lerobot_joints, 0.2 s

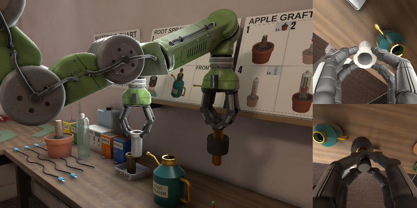R joints 12 21 78 14 121 146 -172, 589 -304 291, 0 0 -100, 19 -98 0, 0, tips 20 -3 145, 18 6 145, -18 4 145, -18 -5 145. L joints -27 10 72 30 121 146 -79, 525 -28 228, -1 1 -100, 67 -74 -1, 23, tips 20 19 145, 18 -20 145, -18 -20 145, -18 20 145. Torso joints 773. Base. Camera -22 -715 455, 67 73 -15, 73 -68 0
{"right_j1.pos": 11.8, "right_j2.pos": 20.6, "right_j3.pos": 78.1, "right_j4.pos": 13.6, "right_j5.pos": 121.1, "right_j6.pos": 146.3, "right_j7.pos": -171.8, "right_grip.pos": 0, "right_thumb_x.pos": 20.3, "right_thumb_y.pos": -3.2, "right_thumb_z.pos": 144.8, "right_index_x.pos": 18.4, "right_index_y.pos": 6.0, "right_index_z.pos": 145.3, "right_middle_x.pos": -18.4, "right_middle_y.pos": 3.8, "right_middle_z.pos": 145.2, "right_ring_x.pos": -18.4, "right_ring_y.pos": -5.5, "right_ring_z.pos": 145.2, "left_j1.pos": -27.0, "left_j2.pos": 9.9, "left_j3.pos": 71.6, "left_j4.pos": 29.7, "left_j5.pos": 121.5, "left_j6.pos": 145.8, "left_j7.pos": -79.1, "left_grip.pos": 18, "left_thumb_x.pos": 19.8, "left_thumb_y.pos": 18.7, "left_thumb_z.pos": 144.6, "left_index_x.pos": 18.4, "left_index_y.pos": -19.8, "left_index_z.pos": 145.4, "left_middle_x.pos": -18.4, "left_middle_y.pos": -19.8, "left_middle_z.pos": 145.0, "left_ring_x.pos": -18.4, "left_ring_y.pos": 19.9, "left_ring_z.pos": 145.2, "t1.pos": 772.5, "forward.pos": 0.0, "left.pos": 0.0, "turn_left.pos": 0.0}

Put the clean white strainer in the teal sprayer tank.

{"right_j1.pos": 11.9, "right_j2.pos": 21.3, "right_j3.pos": 77.9, "right_j4.pos": 12.8, "right_j5.pos": 121.0, "right_j6.pos": 146.7, "right_j7.pos": -172.1, "right_grip.pos": 0, "right_thumb_x.pos": 18.3, "right_thumb_y.pos": 24.2, "right_thumb_z.pos": 125.1, "right_index_x.pos": 18.4, "right_index_y.pos": -34.5, "right_index_z.pos": 113.6, "right_middle_x.pos": -18.4, "right_middle_y.pos": -36.1, "right_middle_z.pos": 113.1, "right_ring_x.pos": -18.4, "right_ring_y.pos": 34.1, "right_ring_z.pos": 113.8, "left_j1.pos": -29.8, "left_j2.pos": 26.8, "left_j3.pos": 57.0, "left_j4.pos": 26.1, "left_j5.pos": 125.0, "left_j6.pos": 141.6, "left_j7.pos": -73.0, "left_grip.pos": 6, "left_thumb_x.pos": 17.8, "left_thumb_y.pos": -8.2, "left_thumb_z.pos": 130.7, "left_index_x.pos": 18.4, "left_index_y.pos": 21.8, "left_index_z.pos": 119.7, "left_middle_x.pos": -18.4, "left_middle_y.pos": 21.1, "left_middle_z.pos": 120.6, "left_ring_x.pos": -18.4, "left_ring_y.pos": -21.4, "left_ring_z.pos": 119.7, "t1.pos": 772.6, "forward.pos": -0.1, "left.pos": -0.1, "turn_left.pos": 0.0}
